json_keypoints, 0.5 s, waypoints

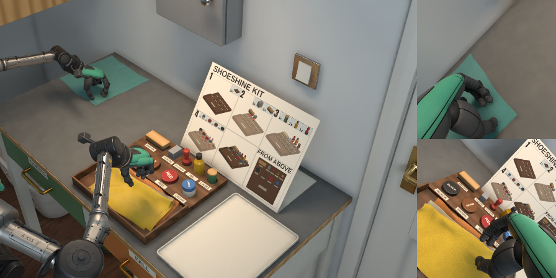R 497 -203 110, 0 0 -100, 98 22 0, 25, tips 15 27 124, 24 67 126, 6 67 125, -10 40 66, -21 39 59. L 709 331 15, -1 -1 -100, -99 16 1, 26, tips 15 -26 124, 23 -67 125, 7 -68 125, -10 -41 66, -21 -39 60. Base. Camera -87 -1133 1172, 52 56 -65, 74 -68 1
{"right": {"points": [496.9, -203.2, 230.2, 475.1, -207.5, 110.1, 519.5, -197.8, 110.3], "thumb": [15.3, 26.8, 124.3], "index": [23.8, 67.2, 125.6], "middle": [6.0, 67.2, 125.2], "ring": [-9.8, 40.1, 66.2], "little": [-20.8, 39.4, 59.5]}, "left": {"points": [710.0, 332.2, 135.2, 686.3, 335.0, 15.3, 731.6, 327.4, 15.0], "thumb": [14.7, -26.5, 124.3], "index": [23.5, -67.2, 125.2], "middle": [6.8, -67.6, 124.9], "ring": [-9.6, -40.5, 66.4], "little": [-21.5, -38.7, 59.6]}, "base": [0.0, 0.0, 0.000]}

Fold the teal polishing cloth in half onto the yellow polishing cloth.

{"right": {"points": [496.8, -202.7, 229.5, 476.0, -208.2, 109.3, 520.0, -198.1, 109.7], "thumb": [15.4, 26.5, 124.4], "index": [23.8, 66.8, 125.6], "ring": [-9.9, 40.0, 65.7], "little": [-21.4, 39.4, 59.6]}, "left": {"points": [705.0, 326.8, 132.7, 690.2, 328.4, 12.9, 716.6, 324.2, 12.5], "thumb": [16.3, -39.3, 121.1], "index": [23.0, -61.5, 123.6], "middle": [5.7, -61.9, 123.4], "ring": [-9.6, -40.5, 63.4], "little": [-20.5, -38.7, 56.6]}, "base": [0.0, -0.2, 0.000]}
